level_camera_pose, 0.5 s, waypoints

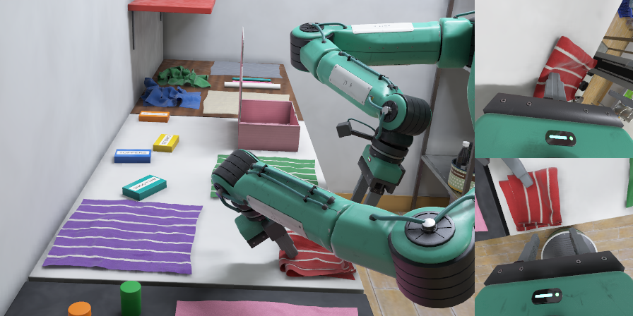R 259 484 941, -28 96 0, 1 1 100, 60. L 127 553 896, 52 83 20, 81 -56 19, 0. Base. Camera 570, 2 38 93, 100 -4 0
R565621485472596500501501600060 L532638474552583520581444519000 B500500500

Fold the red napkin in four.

R564620491475597500501500600046 L530631474549585522580447526032
